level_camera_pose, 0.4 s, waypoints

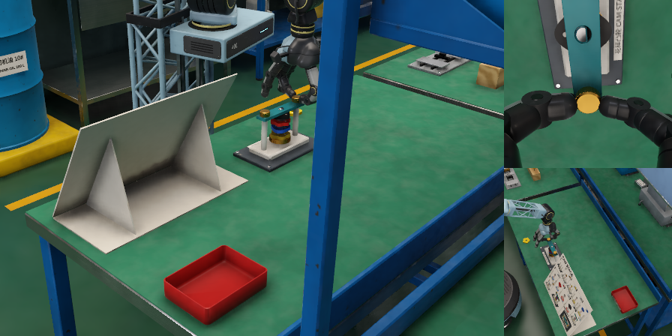R 132 663 1619, -1 100 2, -64 -2 77, 20, tips 0 -23 157, 30 95 176, 0 21 160, -30 95 176. Base. Camera 1640, 1 47 88, 100 -2 0
R533666655499600502436498577020t500500500i500500500m500500500r500500500 B500500500

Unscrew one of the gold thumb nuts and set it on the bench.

R534666655500600503478497598024t500496500m500502499
